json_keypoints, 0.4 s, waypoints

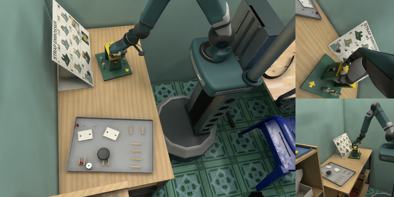R 499 -162 152, -1 -26 -96, 100 -2 0, 19, tips 13 21 125, 15 68 125, 7 43 74. Base. Camera 580 618 1083, -17 -46 -87, -97 21 8
{"arm": {"points": [499.6, -130.9, 268.2, 479.0, -162.1, 152.5, 518.4, -162.8, 152.4], "thumb": [13.1, 21.0, 124.8], "index": [15.4, 67.9, 125.0], "middle": [6.5, 43.2, 74.0]}, "base": [0.0, 0.0, 0.000]}

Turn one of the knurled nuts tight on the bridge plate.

{"arm": {"points": [493.6, -169.9, 267.0, 473.0, -199.8, 151.3, 507.7, -203.4, 151.3], "thumb": [14.9, 25.8, 124.0], "index": [15.3, 68.0, 124.8], "middle": [6.5, 43.2, 74.1]}, "base": [0.2, 0.0, 0.001]}
